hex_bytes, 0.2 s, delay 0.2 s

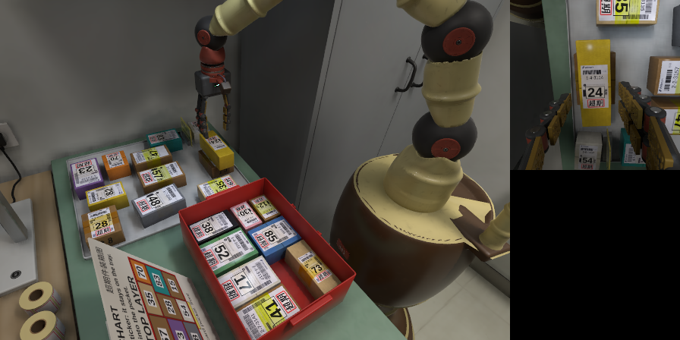R -100 506 799, 0 100 0, -84 0 -54, 63. Base. Camera 672, 3 65 76, 100 -5 0

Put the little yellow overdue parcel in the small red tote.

8068018DF80480680EA65800800800
